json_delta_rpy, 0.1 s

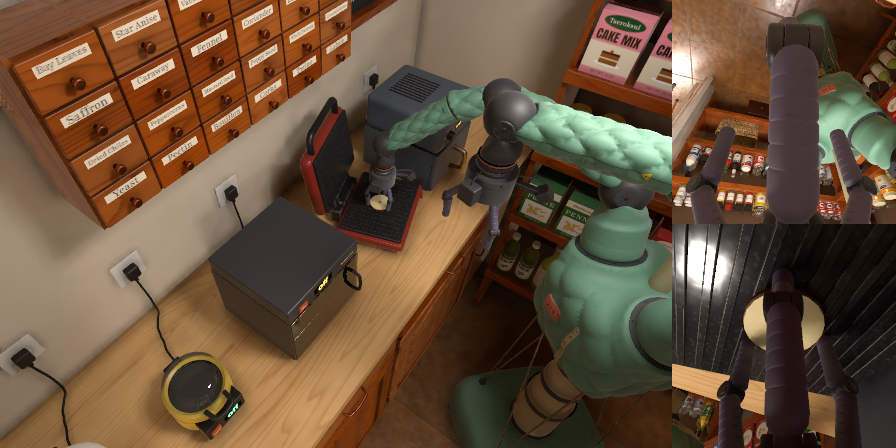R 552 -528 69, 0 0 -100, 48 -88 0, 68. L 495 -22 529, 0 0 -100, 0 -100 0, 102. Camera 825 517 1204, -8 -65 -76, -99 13 -1

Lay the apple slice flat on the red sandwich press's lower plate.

{"right": {"grip": 0.81}}
